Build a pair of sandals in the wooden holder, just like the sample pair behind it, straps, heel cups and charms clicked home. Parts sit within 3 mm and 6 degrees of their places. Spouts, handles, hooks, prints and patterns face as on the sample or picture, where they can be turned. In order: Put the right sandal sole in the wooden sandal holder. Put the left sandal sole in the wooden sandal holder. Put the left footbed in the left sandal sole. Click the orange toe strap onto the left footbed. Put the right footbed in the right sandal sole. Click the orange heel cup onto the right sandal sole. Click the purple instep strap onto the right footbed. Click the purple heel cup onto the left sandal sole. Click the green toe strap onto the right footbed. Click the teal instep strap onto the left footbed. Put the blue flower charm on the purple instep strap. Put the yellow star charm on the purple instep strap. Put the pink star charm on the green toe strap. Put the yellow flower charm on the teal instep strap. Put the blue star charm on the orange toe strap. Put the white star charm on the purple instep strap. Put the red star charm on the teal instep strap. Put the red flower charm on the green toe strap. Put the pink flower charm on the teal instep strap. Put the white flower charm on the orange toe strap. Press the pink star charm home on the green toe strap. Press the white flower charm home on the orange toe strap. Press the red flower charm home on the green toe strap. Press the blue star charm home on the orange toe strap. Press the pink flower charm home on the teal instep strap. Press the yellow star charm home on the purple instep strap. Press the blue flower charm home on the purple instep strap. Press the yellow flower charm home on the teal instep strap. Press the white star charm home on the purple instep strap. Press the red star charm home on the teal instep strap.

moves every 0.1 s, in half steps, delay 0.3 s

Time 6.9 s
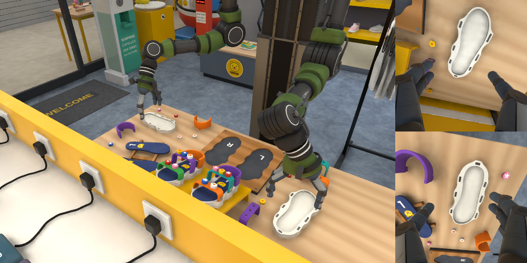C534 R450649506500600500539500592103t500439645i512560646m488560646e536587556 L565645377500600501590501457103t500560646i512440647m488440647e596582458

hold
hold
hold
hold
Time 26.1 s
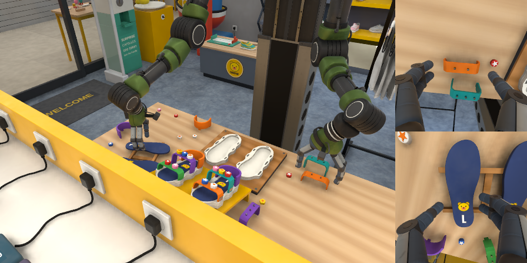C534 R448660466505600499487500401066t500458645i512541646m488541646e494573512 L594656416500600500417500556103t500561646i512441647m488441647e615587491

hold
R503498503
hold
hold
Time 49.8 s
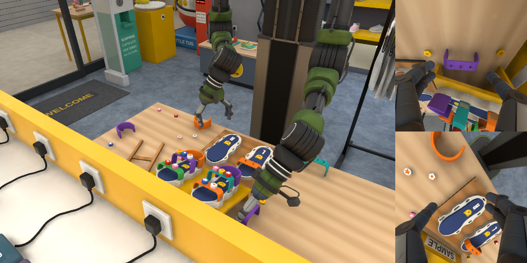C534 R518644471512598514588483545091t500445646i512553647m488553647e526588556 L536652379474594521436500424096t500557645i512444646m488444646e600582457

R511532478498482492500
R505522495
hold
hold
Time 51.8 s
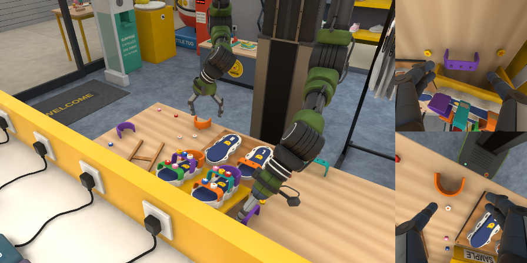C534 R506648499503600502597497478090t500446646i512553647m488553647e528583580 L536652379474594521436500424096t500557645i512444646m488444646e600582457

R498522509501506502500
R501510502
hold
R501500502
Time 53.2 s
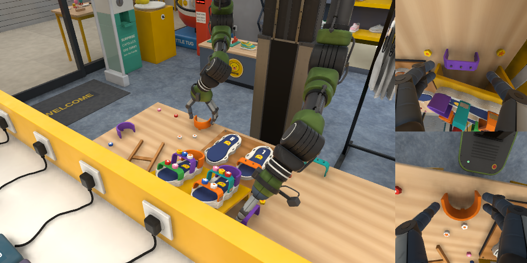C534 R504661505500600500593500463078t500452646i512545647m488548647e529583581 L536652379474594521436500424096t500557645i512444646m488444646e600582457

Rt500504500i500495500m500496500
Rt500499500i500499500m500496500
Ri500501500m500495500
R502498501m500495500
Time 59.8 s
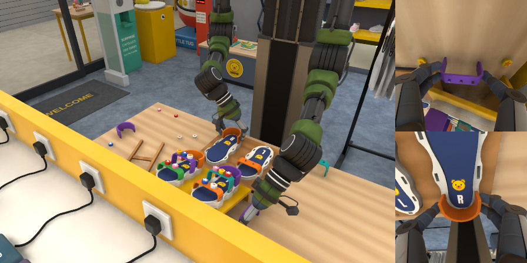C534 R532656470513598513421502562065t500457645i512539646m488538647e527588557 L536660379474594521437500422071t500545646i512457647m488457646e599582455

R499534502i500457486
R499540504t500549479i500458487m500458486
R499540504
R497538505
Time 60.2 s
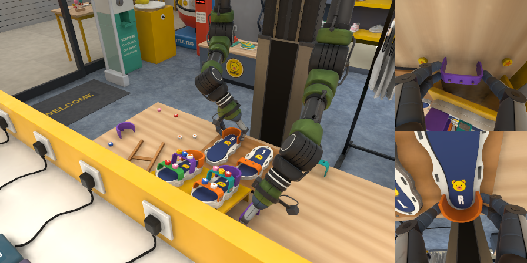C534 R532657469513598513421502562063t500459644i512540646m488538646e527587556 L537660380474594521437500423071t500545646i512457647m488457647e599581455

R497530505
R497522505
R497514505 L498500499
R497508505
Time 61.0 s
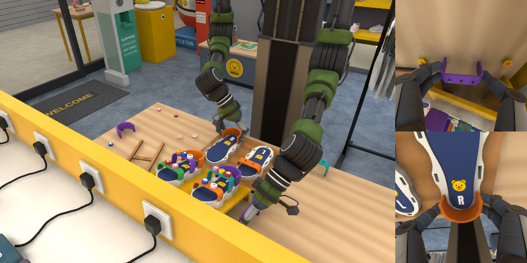C534 R532657469513598514421501562063t500459643i512540645m488539646e527588556 L536660379474594521437500422071t500545646i512457647m488457647e599582455

R497506503t500514498i500488499m500488499 L503476503498502501500
Rt500499500i500501500m500501500 L513458509493514506500
Rt500498500i500502500m500502500 L526446518487528512500
R499502502t500498500i500503500m500503500 L539432526479546521500
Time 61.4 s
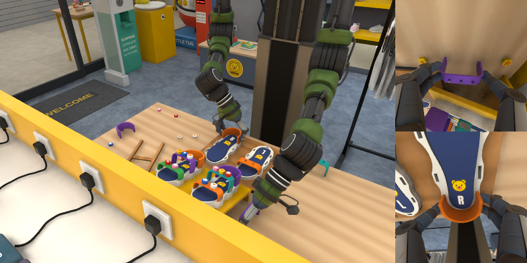C534 R532657470513598514421502562064t500459643i512540646m488539646e527588556 L537658379474594521437500423071t500545646i512457647m488457647e599582455

R501496504t500498500i500504500m500504500 L546422537472560525500
R501484504t500490501i500512500m500513500 L547418549463574529500
R501472502500502500500t500488502i500510501m500512501 L544422558454584530500
R491454498498510499500t500492502 L532434568450590529500
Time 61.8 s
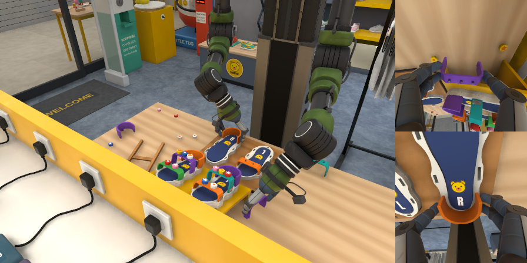C534 R531658469513598514421502562070t500455643i512543646m488542646e527588557 L542647383469594517421484441071t500545646i512457647m488457647e606585463

R478440496497520497500m500503500 L518448572447590525500
R453430497495536495500t500501500 L505462576446592522500
R427428498494552493500t500501500 L495474578445592520500
R396440508494564493500 L489484578444592516500
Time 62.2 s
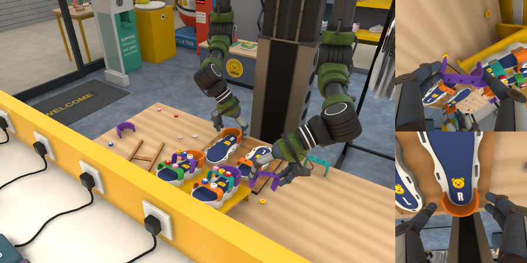C534 R530650469515598512425503566091t500445645i512553646m488553647e527587558 L548635394460591508408460497071t500545646i512457647m488457647e611587473

R372456519496570493500 L483494580442590514500
R359474530500570492500 L479502579439590511500
R352488536499570490500 L474510578438588509500
R351498538501566489500 L471516575437588505500
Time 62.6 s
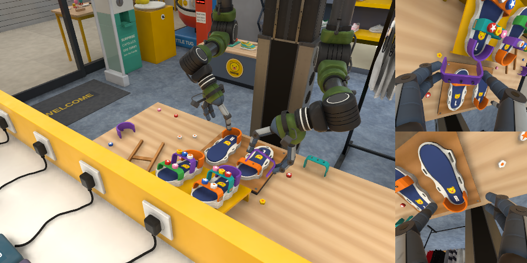C534 R513639470522598502454509588090t500446645i512553646m488553646e531587562 L547631407453588500429462560071t500545646i512457647m488457647e612588479

R351506540503564489500 L468520571437586503500
R351512540506562490500 L469520567436586501500
R353518539505562488500 L468522563435586498500
R354522541507560488500 L469522559434586496500
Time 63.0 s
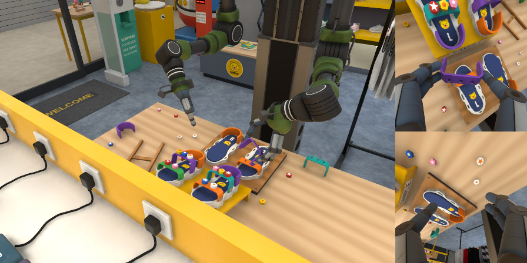C534 R487638476528596491495511599090t500446645i512553646m488553646e533587558 L541634420447584493475493597071t500545646i512457647m488457647e614588485

R354526541506558486500 L470524556433586492500
R354528543506556486500 L471522552435584489500
R358532542508554485500 L473522551435584485500
R366536540508550485500 L477520550435584483500
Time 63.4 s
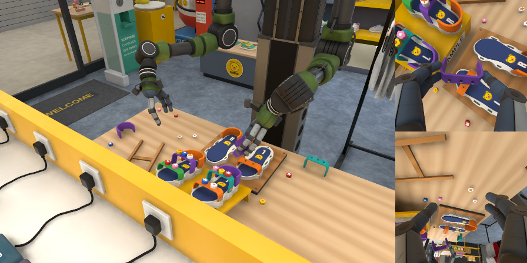C534 R460641482532593483533506594090t500446645i512553646m488553646e524588550 L536638431444582488528533590071t500545646i512457647m488457647e617588489

R377538537508546485500 L478518548436584479500
R397538531507538488500 L479518550439584474500
R416536526506530492500 L481516551439582467500
R445536518503520495500 L482516553444582462500
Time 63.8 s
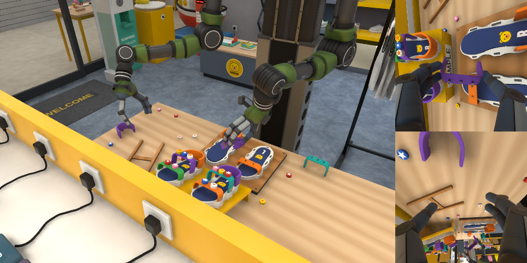C534 R436647489535590476561497579090t500446645i512553646m488553646e508586545 L531642440445582484570556544071t500545646i512457647m488457647e621587489

R472532510502512499500 L483514557448580455500
R491522505 L485514556455572450500
L486514554463564448500
L491514548472554452500
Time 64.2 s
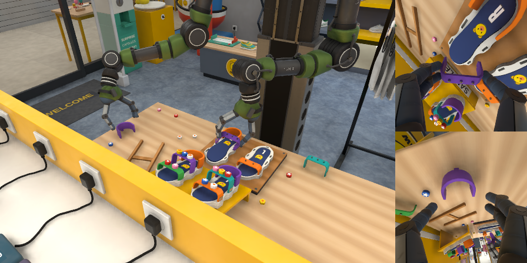C534 R423654493536589472572492569090t500446645i512553646m488553646e497583543 L527645450455587480589542483071t500545646i512457647m488457647e620588486

L493514541480542458500
L497518528488528472500
L498522515494516485500
L502516506
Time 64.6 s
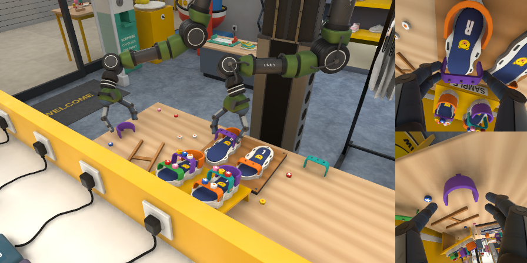C534 R423656493535590473572493569090t500446645i512553646m488553646e497583543 L525648458475593475584508446071t500545646i512457647m488457647e611588485

L502508501499502498500
hold
hold
hold
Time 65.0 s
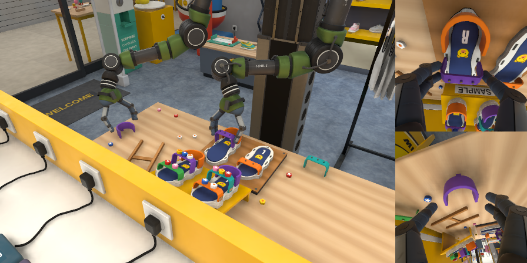C534 R423656493535590473572493569090t500446645i512553646m488553646e497583543 L525651460480594474580500440071t500545646i512457647m488457647e608587485

hold
hold
R504496499 L504498499
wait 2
R504498501 L504500501
hold
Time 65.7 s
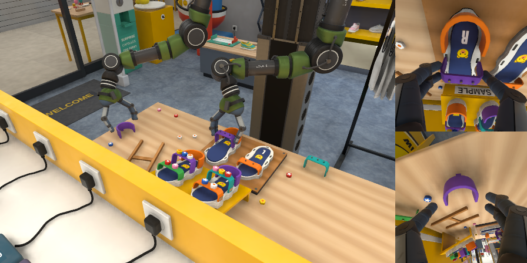C534 R423655493535590473572493569090t500446645i512553646m488553646e497583543 L525651460480594474580500440071t500545646i512457647m488457647e608587485

hold
R502514501t500505500i500495500m500495500 L502504501499500502500
R505530503m500494500 L503510503499498502500
R505536503t500505500i500495500 L503512503499498502500
R502530501500500500500t500505500i500495500m500494500 L501510502
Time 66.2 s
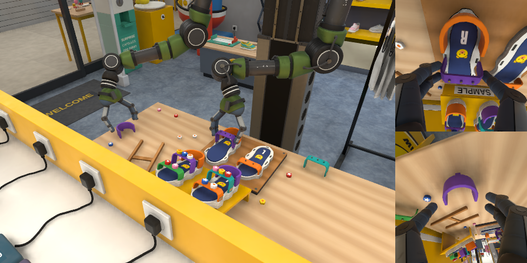C534 R423656493535590473572493569089t500446645i512552646m488552646e497583543 L525652460479594474580501440071t500545646i512457647m488457647e608587485

R502516499t500505500i500495500m500494500 L501510502
Rt500505500i500495500 L502510501
Rt500505500i500495500m500495500
Rt500505500i500495500m500495500
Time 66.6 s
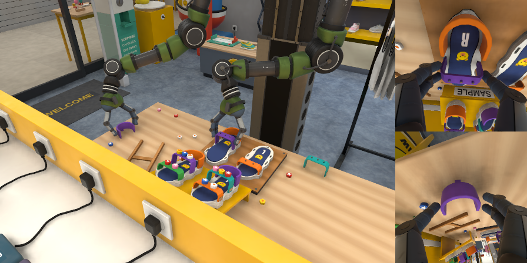C534 R424662493535589473572492569076t500453645i512546646m488545646e496582542 L525654461479594473580501441071t500545646i512457647m488457647e608587485

Rt500505500i500495500m500495500
R502498501t500499500i500495500m500500501
Rt500502500i500499500m500499500
Rt500505500i500497500m500496500
Rt500510499i500495499m500493499
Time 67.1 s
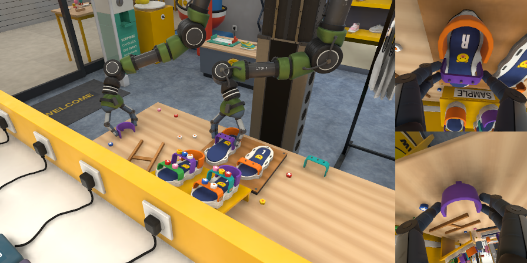C534 R424662493535590473572493569068t500457645i512541646m488542646e496582542 L525655461479594473580501441071t500545646i512457647m488457647e608587485

Rt500511499i500494499m500493499 Lt500486499i500512499m500512499
Ri500493499m500492499 L502500499t500469493i500524496m500524496
L502504499t500453483i500538490m500538490
L502514501t500449480i500542488m500542488
L504524501t500449480i500544487m500544487
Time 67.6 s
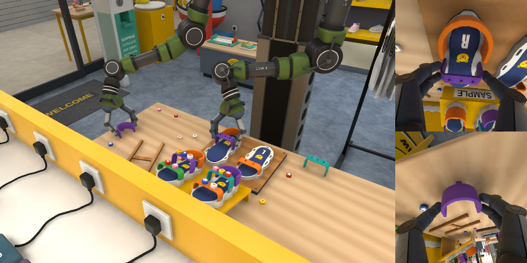C534 R424662493535590473572492569066t500458645i512540646m488542646e496582542 L525655461479594473580501441071t500545646i512457647m488457647e608587485

L502532501t500450480
L504538501i500543488m500543488
L504538501t500449480
L504534501
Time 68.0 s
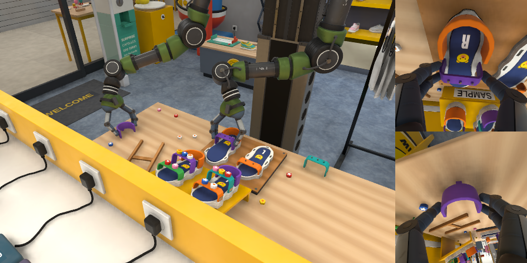C534 R424662493535590473572493569066t500458645i512540646m488541646e495582542 L525655461478594472581501441068t500543644i512458646m488458646e608587485

L504528501
L504520501
L504512501
L504506501
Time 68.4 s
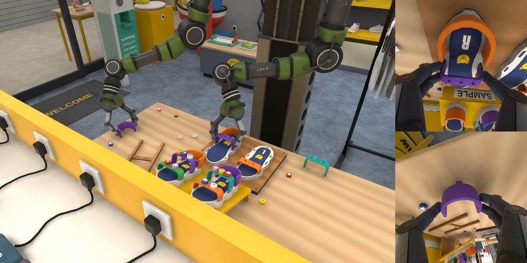C534 R424662493535590473572493569066t500458645i512540646m488541646e495582542 L525656461477593472581502441068t500544644i512459646m488459646e607587485

L504506501
L504506501
hold
hold
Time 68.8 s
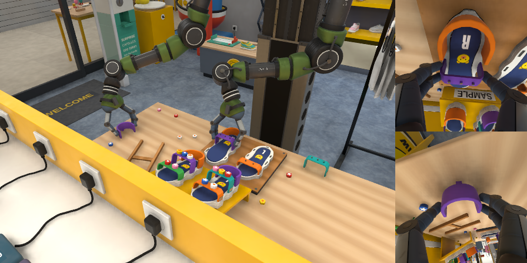C534 R424662493535590473572492569066t500458645i512540646m488541646e495582542 L525656461478594473580502441068t500544644i512458646m488458646e608588485

hold
R502488499 Lt500472495i500522497m500522497
R506478498498496501500 L504504501t500501500i500501500m500501500
R518468489491484505500 Lt500501500i500499500m500499500
R533464476480470510500 Lt500502500i500498500m500498500
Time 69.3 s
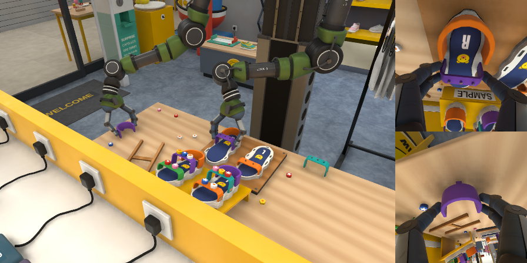C534 R424662493535590473572493569066t500458645i512540646m488541646e496582543 L525656461478594473580502441068t500544644i512458646m488458646e608588485

R552460463471454516500 L504500501t500503500i500497500m500497500
R566458452463442523500 L504496501t500507500i500493500m500493500
R578456447457432531500 L502484499t500512501i500486500m500486500
R588458442452424536500 L501472498501500502500t500509501i500489500m500489500
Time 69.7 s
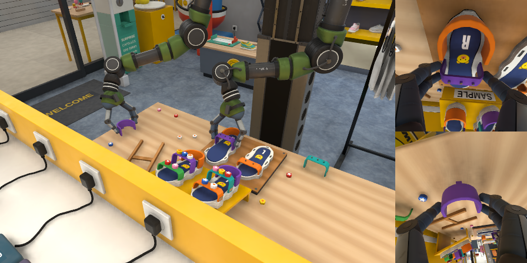C534 R427657491535589471564500577066t500458645i512540646m488541646e500584543 L525656461478594473580501441074t500547644i512456646m488456646e608588485

R594460442451418541500 L498458486505492511500t500505501i500494500m500494500
R596464442452416543500 L496450472510482522500
R598468443453416547500 L492450450520466536500
R598472443455416548500 L494454435530452546500
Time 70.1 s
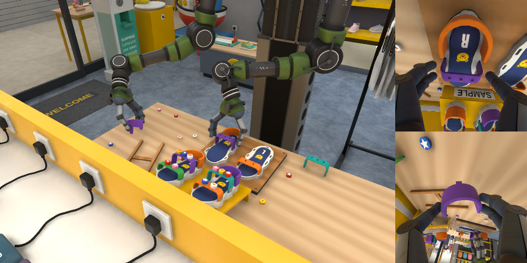C534 R441649480532587462522532592066t500458645i512540646m488541646e507586545 L525653460478594473581502441096t500557645i512444646m488444646e609588485

R599472445456416550500 L506464426538434547500
R599474447458416551500 L521472428544420544500
R602478448459418555500 L540484437545408535500
R600482449462418556500 L553494445545404527500
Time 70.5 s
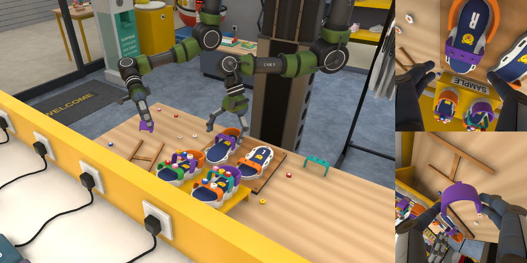C534 R458644470529584454463554576066t500458645i512540646m488541646e512587544 L523644451463590479588528462097t500558645i512444646m488444646e614588485

R600484451462420558500 L568506454545402519500
R600486451464420558500 L578516459543400513500
R601486453465420560500 L586522465542400509500
R602490455468420563500 L591524468541398505500
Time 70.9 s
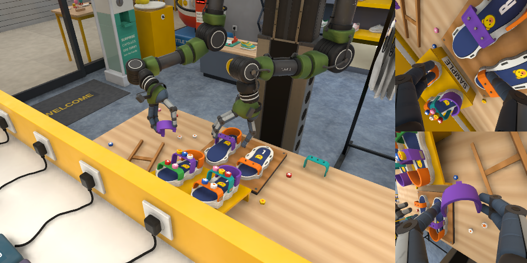C534 R476640460525581448416545531066t500458645i512540646m488541646e517587544 L530642440455587480584549525097t500558645i512444646m488444646e617588487

R601492459468420565500 L595524469538398502500
R601494461471422566500 L598522472537396500500
R600498464473422568500 L603518475534396497500
R601502467478422569500 L609516480530394496500
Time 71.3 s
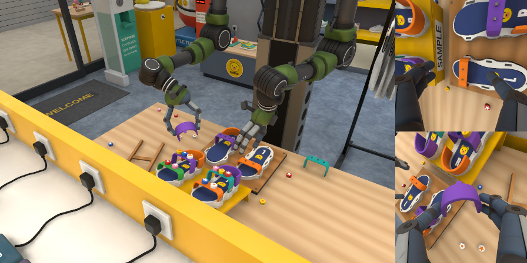C534 R494638451521579442403510478066t500458645i512540646m488541646e521587545 L545645433463590478546538580097t500558645i512444646m488444646e621587491

R600504472480424570500 L619512487528394496500
R599508476483424571500 L629508495526396497500
R599512482485424573500 L634502504524404497500
R598516487490424574500 L630498511522418498500
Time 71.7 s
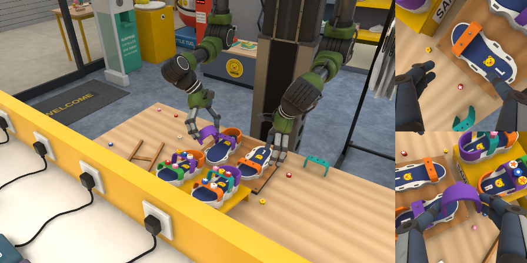C534 R512638444517578439431465437066t500458645i512540646m488541646e524588547 L564649428480596479486519597097t500558645i512444646m488444646e622586499

R598518495496426574500 L617496517518434499500
R596520502502426574500 L596496517516450500500
R595524513509428574500 L566506513510468499500
R591526522517430574500 L540516508506484498500
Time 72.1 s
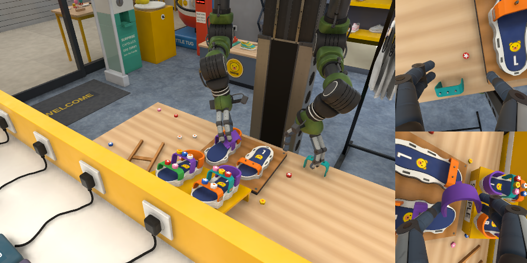C534 R530640441510579439489440421066t500458645i512540646m488541646e526588547 L588650429491599486434504575097t500558645i512444646m488444646e617584509

R585528530522436571500 L518516505502494499500
R576526535526442563500
R564526536527452553500
R551524533525462543500
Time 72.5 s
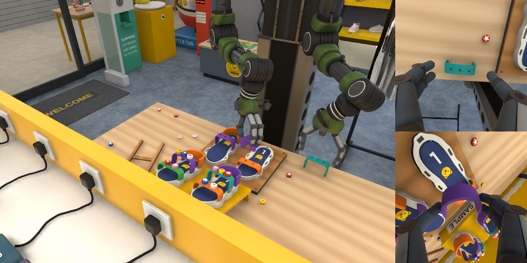C534 R547645443497584447550455426066t500458645i512540646m488541646e530587541 L600651431493599491421500561097t500558645i512444646m488444646e612584510

R532526524518476528500
R516526514510488514500
R506518507
hold
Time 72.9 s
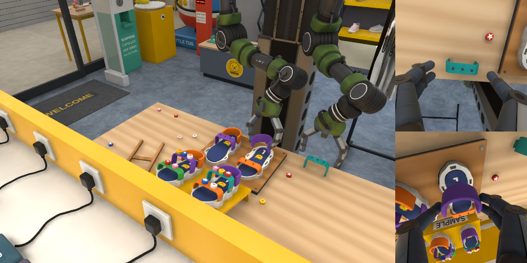C534 R558650449483589458580487441066t500458645i512540646m488541646e536586534 L600652431493599491421500561097t500558645i512444646m488444646e612584510

R499502502500498500500
hold
R499500502500500500500
hold
